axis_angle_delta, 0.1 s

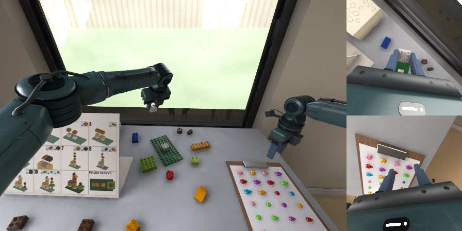R 537 -384 840, 0 -1 -100, 49 -87 1, 51. L 696 123 953, 48 29 -83, 51 -86 0, 30. Base. Camera 119 3 1255, 85 4 -52, 4 -100 0

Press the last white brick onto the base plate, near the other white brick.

right position: 0.0 0.0 0.0; rotation: -0.99 -0.16 -0.01 0.1
left position: 0.0 0.1 0.0; gripper: 0.1
base: -0.3 -1.1 0.0
